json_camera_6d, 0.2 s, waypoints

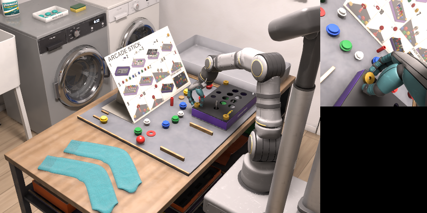R 156 -14 1726, 16 89 43, -73 -19 65, 32, tips 12 17 104, 17 62 106, 3 62 105. Base. Camera 1023, 1 -83 -55
{"arm": {"position": [0.156, -0.014, 1.726], "rotation": [-0.662, 0.415, -0.624, -0.733, -0.185, 0.655], "gripper": 0.032, "thumb": [0.012, 0.017, 0.104], "index": [0.017, 0.062, 0.106], "middle": [0.003, 0.062, 0.105]}, "base": [0.000, 0.000, 0.000]}

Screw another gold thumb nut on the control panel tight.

{"arm": {"position": [0.154, -0.013, 1.725], "rotation": [-0.121, 0.545, -0.830, -0.972, 0.103, 0.210], "gripper": 0.032, "thumb": [0.013, 0.017, 0.104], "index": [0.017, 0.062, 0.106], "middle": [0.003, 0.062, 0.105]}, "base": [0.000, 0.000, 0.000]}
